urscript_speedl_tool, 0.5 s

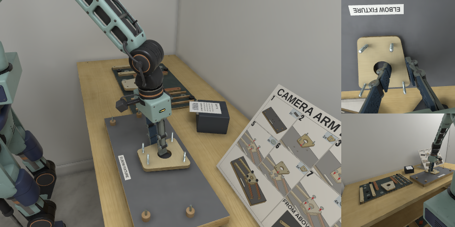R -15 479 584, 11 99 8, -57 0 82, 36. Base. Camera 541, 3 53 85, 100 -5 0

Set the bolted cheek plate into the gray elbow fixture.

speedl(in_tool([0.001, 0.001, 0.011, 0.00, 0.00, 0.00]), a=5)
rq_move(203)
set_base([0.000, 0.000, 0.000])
